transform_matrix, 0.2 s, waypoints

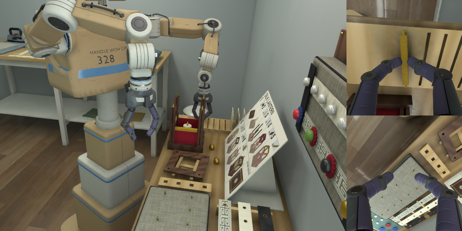R 481 -236 251, -1 0 -100, 29 96 0, 36, tips 0 -26 146, 0 26 146. L 311 347 39, -5 6 -100, 80 60 -1, 6, tips 0 13 145, 0 -10 146. Base. Camera 1013 -745 668, -57 70 -43, 77 64 3
right matrix: -0.958 0.287 -0.006 0.481 0.287 0.958 0.000 -0.236 0.006 -0.002 -1.000 0.251; gripper: 0.036; thumb: 0.000 -0.026 0.146; index: 0.000 0.026 0.146
left matrix: -0.593 0.803 -0.053 0.311 0.801 0.596 0.063 0.347 0.082 -0.006 -0.997 0.039; gripper: 0.006; thumb: 0.000 0.013 0.145; index: 0.000 -0.010 0.146
base: 0.000 0.000 0.000

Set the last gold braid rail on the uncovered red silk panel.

right matrix: -0.958 0.287 -0.006 0.480 0.287 0.958 0.001 -0.236 0.006 -0.001 -1.000 0.252; thumb: 0.000 -0.027 0.146
left matrix: -0.699 0.713 -0.063 0.311 0.711 0.701 0.054 0.347 0.082 -0.007 -0.997 0.076; gripper: 0.000; thumb: 0.000 0.000 0.140; index: 0.000 0.008 0.137
